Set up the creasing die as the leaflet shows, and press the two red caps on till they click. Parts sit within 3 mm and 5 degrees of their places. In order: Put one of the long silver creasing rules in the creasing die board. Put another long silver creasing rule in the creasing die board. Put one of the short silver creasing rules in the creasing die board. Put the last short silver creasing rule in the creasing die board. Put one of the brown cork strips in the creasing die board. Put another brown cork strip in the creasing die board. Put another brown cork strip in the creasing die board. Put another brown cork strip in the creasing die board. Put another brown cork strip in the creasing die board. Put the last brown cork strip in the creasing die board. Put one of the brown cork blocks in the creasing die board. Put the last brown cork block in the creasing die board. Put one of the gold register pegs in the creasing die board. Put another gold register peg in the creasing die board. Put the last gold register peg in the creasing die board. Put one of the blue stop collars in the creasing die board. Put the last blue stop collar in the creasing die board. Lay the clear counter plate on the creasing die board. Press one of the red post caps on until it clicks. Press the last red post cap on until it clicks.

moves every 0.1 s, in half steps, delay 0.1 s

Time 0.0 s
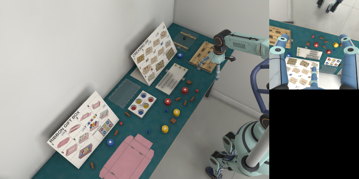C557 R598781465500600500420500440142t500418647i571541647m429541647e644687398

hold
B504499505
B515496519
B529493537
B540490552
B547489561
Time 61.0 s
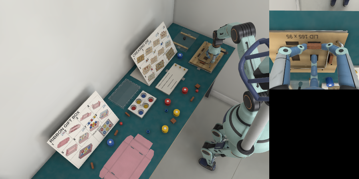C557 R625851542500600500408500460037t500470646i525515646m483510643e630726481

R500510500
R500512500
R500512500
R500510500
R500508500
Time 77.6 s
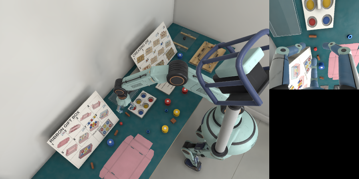C557 R455827426500600500530500404055t500464647i531518646m469518646e531724416

hold
hold
hold
hold
hold
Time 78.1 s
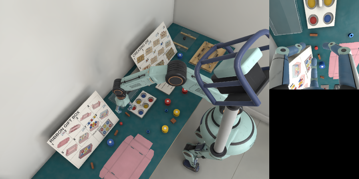C557 R455827426500600500530500405055t500464647i531518646m469518646e532724416

hold
hold
R500502500
R500508500
R500524500500502500500
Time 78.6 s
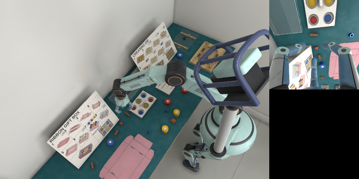C557 R455827426500600500530500405055t500464647i531518646m469518646e531724416

R498542499500504500500
R498562499
R498574499500502500500
R500570500
R500552500
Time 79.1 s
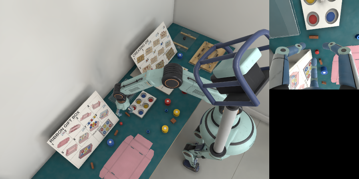C557 R455842426500600500527500404055t500464647i531518646m469518646e526732417

R500528500
R500512500
hold
hold
hold
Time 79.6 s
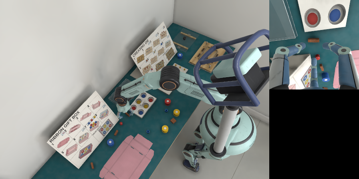C557 R455847426500600500527500404055t500464647i531518646m469518646e525735417

R500502500
R500508500501500503500
R500520500503500504500
R500534500503500504500
R500542500
R499538502502500501500t500506500i496497500m505498500
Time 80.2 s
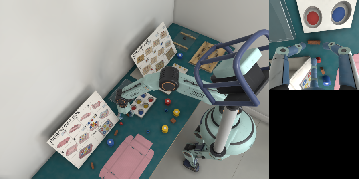C557 R455854426498600501527502404055t500464647i531518646m469518646e524738417

R500524500t500512500i490494500m510495500
R500512500t500512500m510495500
Rt500501500i499499500m501499500
Rt500502498i496495497m502499498
Rt500504497i494493496m503498498
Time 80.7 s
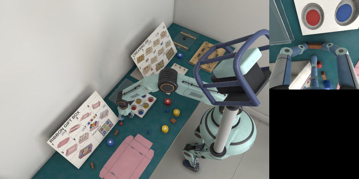C557 R454857426498600502527502404042t500471647i526517647m476514646e523740417

Ri494494497
Rt500508498i492493498m505497499
hold
hold
R500500500i493491497
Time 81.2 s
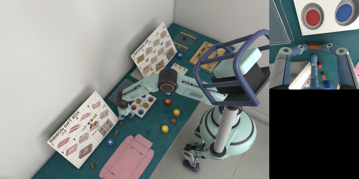C557 R455857426498600502527502404036t500472646i524517646m482510644e523740417

R500494500
R504480502
R509464505500502500500
R525456517500506500500
R546456533500512500500
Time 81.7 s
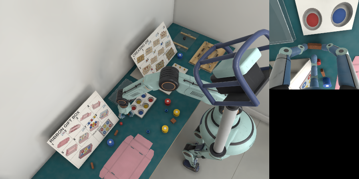C557 R457851428498600502525503403036t500472646i524517646m483510644e526733418

R569468549500516500500i494490497
R587484563498520499500
R596494570498522499500
R600498572499522497500
R601500570499522497500
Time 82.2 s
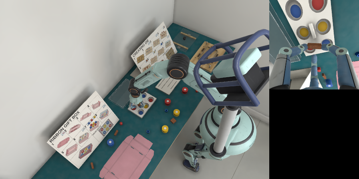C557 R480846444498600501507502400036t500471646i525516646m483510644e538719427

R602502573501524498500
R600500572501524498500
R600500572501522498500
R600500572501522498500
R602502573499524497500
